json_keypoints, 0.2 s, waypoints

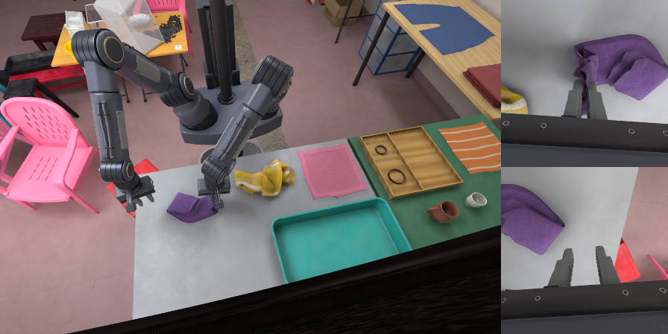R 419 -379 125, 0 0 -100, 17 -98 0, 30. L 437 -141 85, -6 -16 -99, -5 -99 16, 6. Base. Camera 840 -90 951, -50 12 -86, 22 98 1
{"right": {"points": [419.1, -379.1, 244.9, 414.8, -354.5, 124.9, 423.4, -403.4, 124.9]}, "left": {"points": [445.1, -122.4, 203.7, 436.8, -154.1, 87.5, 438.2, -128.5, 83.3]}, "base": [0.0, 0.0, 0.000]}

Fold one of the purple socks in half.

{"right": {"points": [419.8, -418.1, 249.5, 409.1, -395.2, 129.6, 430.0, -440.2, 129.4]}, "left": {"points": [437.9, -176.9, 215.6, 432.1, -195.4, 96.4, 435.9, -169.9, 95.1]}, "base": [-0.1, 0.1, 0.000]}
